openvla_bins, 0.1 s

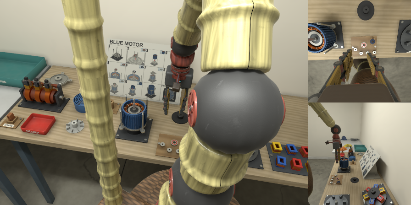R 78 23 889, -5 74 67, 99 15 -9, 43. Base. Camera 1614, 4 -75 -66

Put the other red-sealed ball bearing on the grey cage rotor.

132 143 139 128 128 128 83 128 128 128
